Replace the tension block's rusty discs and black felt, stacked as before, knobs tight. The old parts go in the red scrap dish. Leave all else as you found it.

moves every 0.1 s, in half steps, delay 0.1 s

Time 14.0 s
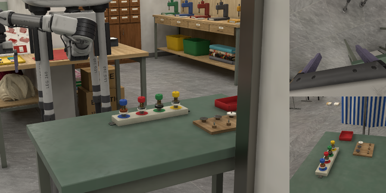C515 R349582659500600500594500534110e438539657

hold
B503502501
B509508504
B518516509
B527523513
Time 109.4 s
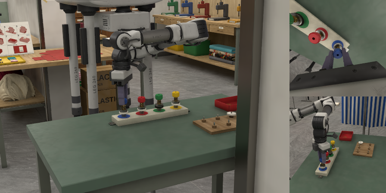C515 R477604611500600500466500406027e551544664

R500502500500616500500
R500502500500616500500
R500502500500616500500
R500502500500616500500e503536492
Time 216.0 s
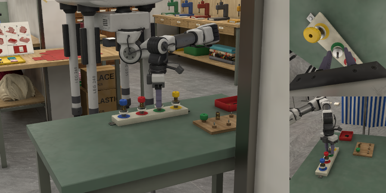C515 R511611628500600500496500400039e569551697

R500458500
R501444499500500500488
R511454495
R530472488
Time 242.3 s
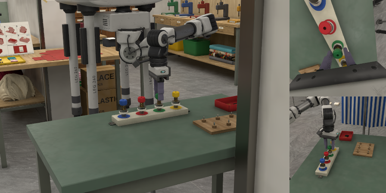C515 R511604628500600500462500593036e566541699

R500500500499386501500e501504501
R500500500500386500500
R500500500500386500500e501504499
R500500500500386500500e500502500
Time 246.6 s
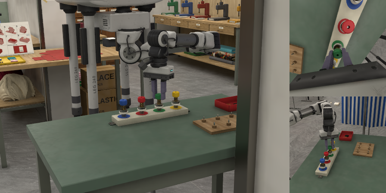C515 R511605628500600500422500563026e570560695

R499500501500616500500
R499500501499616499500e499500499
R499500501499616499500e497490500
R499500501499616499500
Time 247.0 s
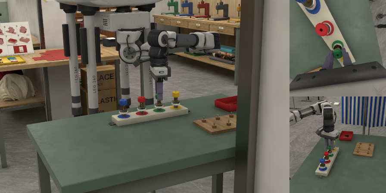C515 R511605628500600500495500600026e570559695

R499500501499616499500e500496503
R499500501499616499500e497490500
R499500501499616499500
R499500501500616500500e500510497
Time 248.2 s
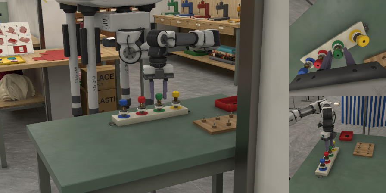C515 R511605628500600499598500519036e570557696

R500500500500386500500
R501500501500386500500
R500498500499386501500
R500498500499386501500
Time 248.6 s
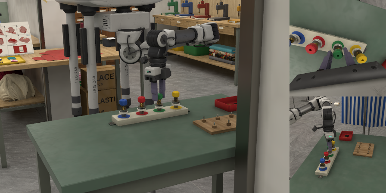C515 R511605628500600500553499585036e568549697

R500500500500386500500
R500500500500386500500
R500500500499384501500e497490503
R500500500499384501500
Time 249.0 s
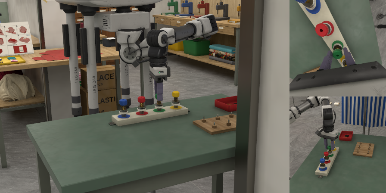C515 R511605628500600500473500596036e566541699

R500500500499386501500e503508500
R500500500500386500500e500502500
R500500500500386500500e501506499
R500500500500386500500e500500500
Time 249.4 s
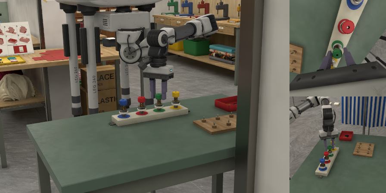C515 R511605628500600500410500544036e566541699

R500500500499386501500e499496501
R500500500499386501500e501502501
R500500500500386500500e499494501
R500500500500386500500e501504499
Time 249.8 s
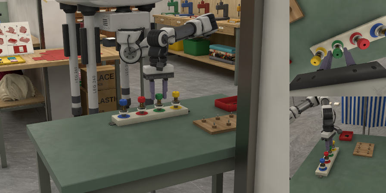C515 R511605628500600500407500463036e566541699

R500500500500384500500e500500500
R500500500499386501500e501508499
R500500500500386500500e500500500
R500500500500386500500
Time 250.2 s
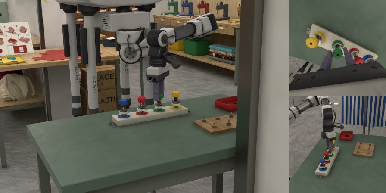C515 R511605628500600500466500406036e566542699

R500500500500392500500
R500500500500432500500
R500500500500474500500
hold
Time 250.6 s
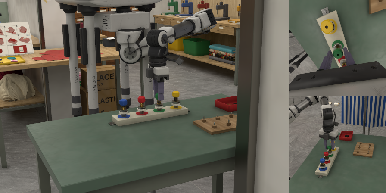C515 R511605628500600500535500406036e564536700

R500500500500500500480
hold
hold
hold
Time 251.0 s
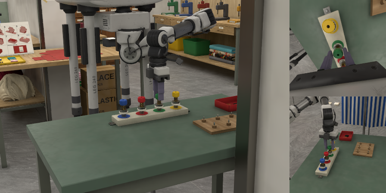C515 R511605628500600500537500407028e564536700

hold
hold
R499500501500548500500
R499500501500594500500e516544493
R499500501500614500500
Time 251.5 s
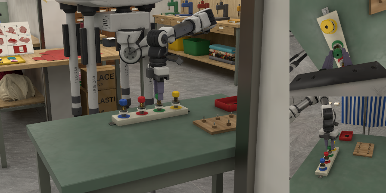C515 R511605627500600500525500403027e565537700

R499500501500616500500
R499500501501616499500
R499500501501616499500
R499500501501614499500e509542489
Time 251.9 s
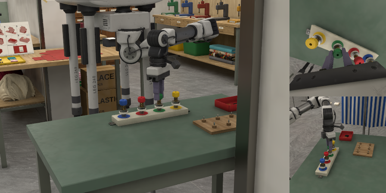C515 R511605628500600500445499416027e568546699

R500500500501614499500
R499500501501616499500
R499500501501616499500
R499500501501614499500
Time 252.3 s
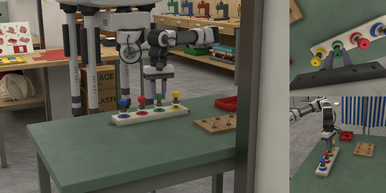C515 R511605628499600500401499485027e569555697

R499500501501614499500
R499500501500614497500e499500496
R497500500500616497500
R497500500500616497500e500506494
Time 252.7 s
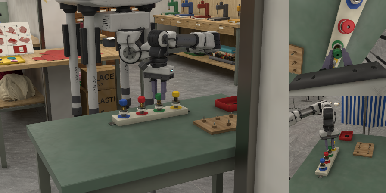C515 R511605628499600500422499563027e570559696

R497500500500614497500e500486503
R497500500500614500500
R499500501500616500500
R499500501499616499500e499498499
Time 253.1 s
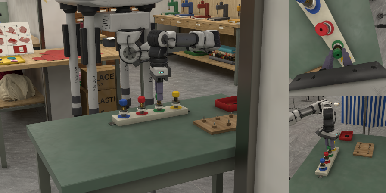C515 R511605628500600500495500600027e570559695

R497500503499614499500e497482503
R497500503500614500500
R497500503500616500500e500512497
R497500503501616499500e499492499
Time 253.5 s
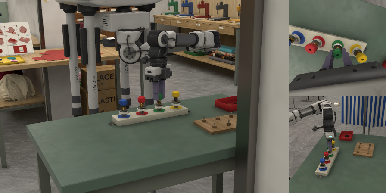C515 R511605627500600500571500571027e570559695

R497500503501608499510
R497500503501568499500
R499500501501526499500
hold
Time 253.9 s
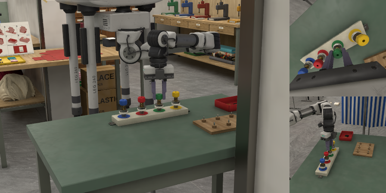C515 R511605627500600500600500508027e570560695

hold
hold
R500500500500492500500
R500500500500454500500
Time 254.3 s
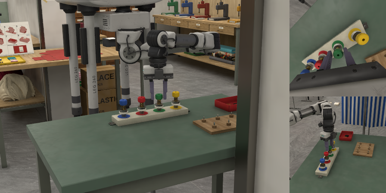C515 R511605628500600500600500505037e570560695

R501500501500412500500
R501500501500390500500
R500500500499386501500e494460511
R500500500499384501500
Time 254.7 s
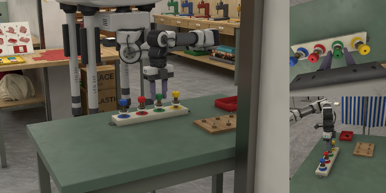C515 R511605628500600500583500555037e569556696

R500500500500384500500
R500500500500386500500
R500500500500386500500
R500500500499386501500
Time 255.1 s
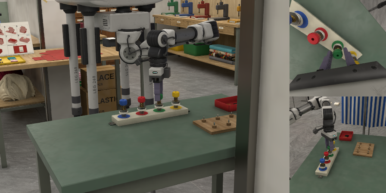C515 R511605628500600500514500599037e568547698

R500498500499386501500e491468508
R500500500500386500500e499492501
R500500500500386500500e500498500
R499500499499386501500e503510500
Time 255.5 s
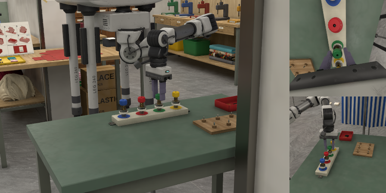C515 R511605628500600500436500577037e566541699

R500500500499386501500e500500503
R500500500500386500500e497488503
R500500500500386500500e500498500
R500500500500386500500e501504499
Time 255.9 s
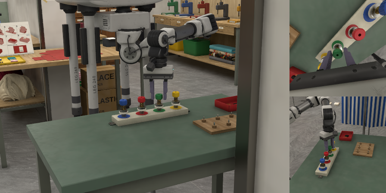C515 R511605628500600500400500504037e566541699

R500500500500384500500e504510499
R500500500500384500500
R500500500499386501500e501504501
R500500500500386500500e501502501
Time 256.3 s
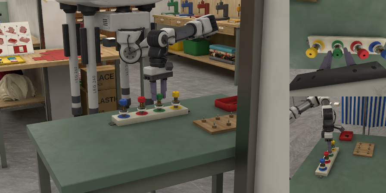C515 R511605628500600500431500428037e566541699

R500500500500386500500e501506499
R500500500500386500500e500500500
R500500500499394501500
R500500500500432500500
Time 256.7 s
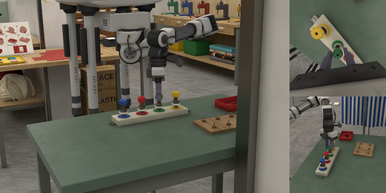C515 R511605628500600500507500400037e567542699

R500500500500474500500
hold
R500500500500500500479
hold
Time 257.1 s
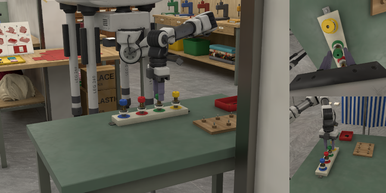C515 R511605628500600500536500407037e566539700

hold
hold
hold
hold
R499500501500546500500e507524496
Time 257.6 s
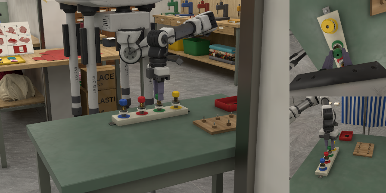C515 R511605627500600500536500407026e566539700

R499500501500594500500
R499500501501614499500
R499500501501616499500
R499500501501616499500
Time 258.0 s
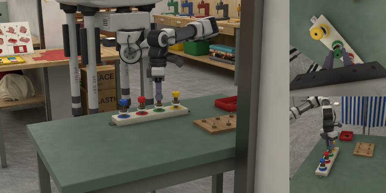C515 R511605628500600500484500401026e567545699

R500500500501614499500e509542489
R500500500501614499500
R500500500501616499500
R499500501501616499500
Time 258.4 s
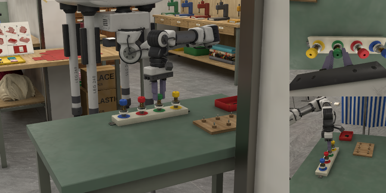C515 R511605628500600500416499446026e569554697

R499500501501614499500
R499500501501614499500
R499500501501616499500e499498496
R497500500500616497500
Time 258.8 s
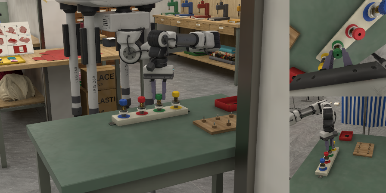C515 R511605628499600500403499526026e570560696

R497500500500614497500
R497500500500614497500e499490499
R497500500500616500500
R497500500500616500500
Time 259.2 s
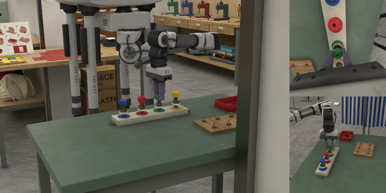C515 R511605628500600500455500589026e570559695

R497500500500614500500e500496500
R497500500500614500500e500480506
R497500503499614499500
R497500503499616499500e500512497
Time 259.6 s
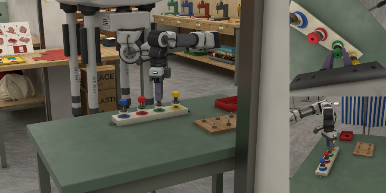C515 R511605627500600500536500593026e570559695

R497500503500616500500e499492501
R497500503501616499500
R497500503501614499500
R497500503501614499500
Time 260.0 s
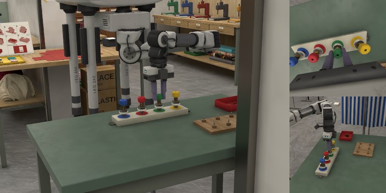C515 R511605627500600500594500535026e570559695

R497500503501608499500
R499500501501568499500
R499500501500528500500
hold
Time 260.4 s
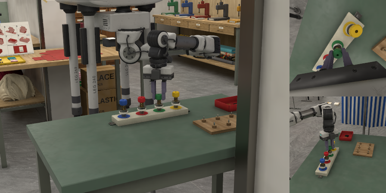C515 R511605627500600500595500468026e570564694

hold
R500500503500502500513
hold
hold
hold
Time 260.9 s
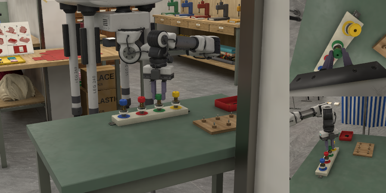C515 R511605627500600500594500465026e570564694

hold
hold
hold
hold
R500494500e497482500
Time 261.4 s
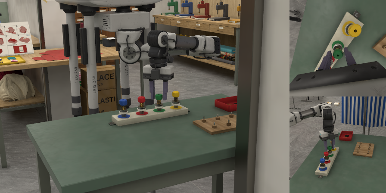C515 R511605628500600500593500465039e570565694

R500484500e498464507
R500462500e494448506
R499440499e492450500
R499422499e490450498
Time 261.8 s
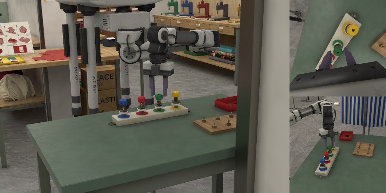C515 R511599628500600500594500465039e570558695

R499416501e489454497
R499420501
R500430500
R500454500
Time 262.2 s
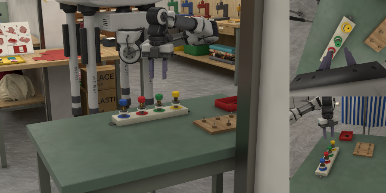C515 R511582628500600500593500465039e568548695

R500476500
hold
R500498500
hold
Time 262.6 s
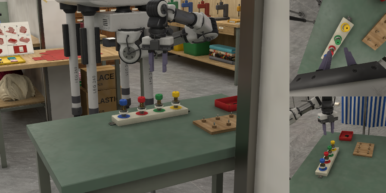C515 R511577628500600500594500465039e567545694

hold
hold
hold
hold
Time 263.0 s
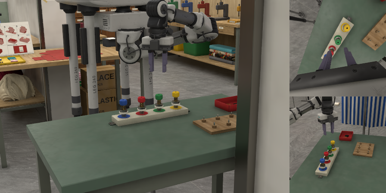C515 R511578628500600500594500465039e567545694

hold
hold
